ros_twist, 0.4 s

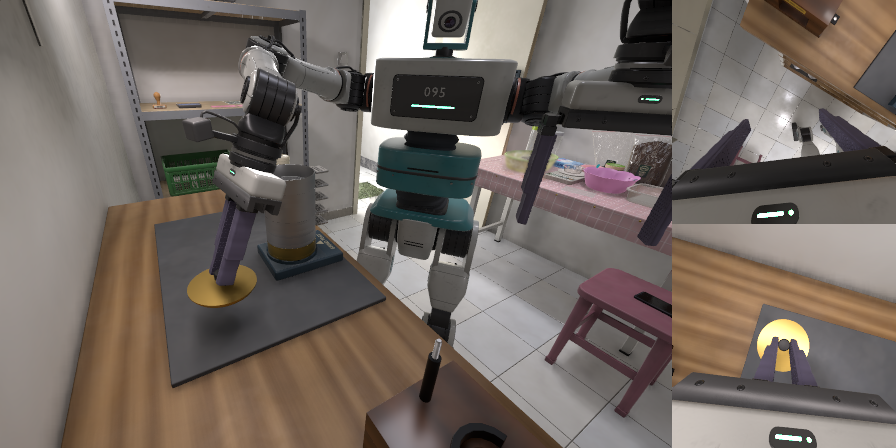R 669 -220 106, 33 -19 -92, -50 -86 0, 21. L 505 245 212, 0 0 -100, 0 -100 0, 128. Base. Camera 955 74 384, -83 -32 -46, -37 93 2

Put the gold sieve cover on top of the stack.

right_twist: {linear: {x: -0.094, y: 0.004, z: 0.204}, angular: {x: 0.00, y: 0.00, z: 0.00}}
right_gripper: {position: 0.000}
left_twist: {linear: {x: 0.000, y: 0.000, z: 0.000}, angular: {x: 0.00, y: 0.00, z: 0.00}}
left_gripper: {position: 0.128}
cmd_vel: {linear: {x: 0.000, y: 0.000}, angular: {z: 0.000}}
